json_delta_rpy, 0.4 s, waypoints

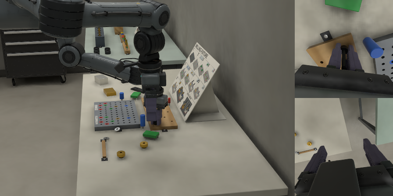R 401 -355 307, 0 0 -100, 0 -100 0, 94. L 448 183 30, 0 0 -100, -90 43 0, 18. Base. Camera 349 -1533 793, 3 93 -35, 100 -4 -2

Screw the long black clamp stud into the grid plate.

{"right": {"position": {"x": 0.1, "y": 0.1, "z": 0.2}}, "left": {"position": {"x": -10.2, "y": 3.8, "z": 54.1}, "rotation": {"roll": -0.1, "pitch": 0.0, "yaw": 5.9}, "grip": 0.00}, "base": {"forward": 0.1, "left": 0.0, "turn_left": 0.0}}
